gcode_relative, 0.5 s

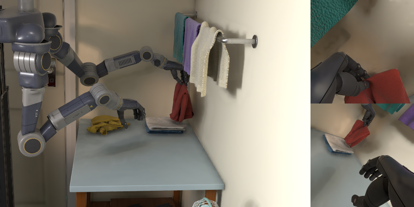R 440 -14 161, 28 24 -93, 70 62 37, 50, tips 15 14 124, 21 80 126, 4 79 125, -12 79 122, -28 82 109. L 720 324 240, 42 0 -91, -91 1 -42, 0, tips 15 -38 125, 23 -53 126, 2 -52 126, -13 -47 122, -28 -49 110. Base. Camera 312 -1672 740, 13 95 -29, 99 -12 5

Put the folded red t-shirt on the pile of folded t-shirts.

T1 G91 G1 X0.0 Y0.0 Z0.0 A0.0 B0.0 C0.0 S50.5
T2 G91 G1 X21.7 Y-3.1 Z-18.4 A-0.3 B-6.2 C0.3 S0.0
